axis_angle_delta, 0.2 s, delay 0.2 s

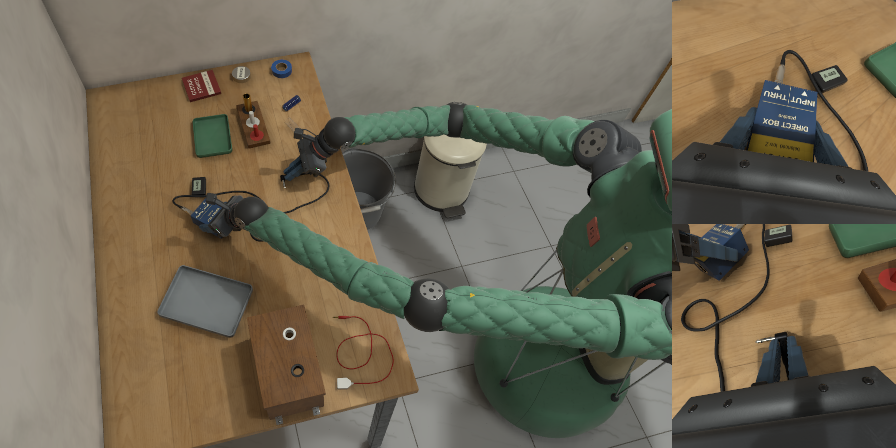R 898 -411 27, 71 9 -70, 13 -99 0, 11. L 1119 -280 30, 58 -44 -69, -60 -80 0, 70. Camera 882 631 1457, -6 -51 -86, -99 10 1

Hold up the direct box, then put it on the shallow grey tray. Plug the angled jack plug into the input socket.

right position: 1.6 0.6 8.0; rotation: -0.05 0.02 1.00 4.1; gripper: 0.0
left position: -1.7 0.7 7.4; rotation: -0.27 -0.19 -0.94 1.4; gripper: 6.0
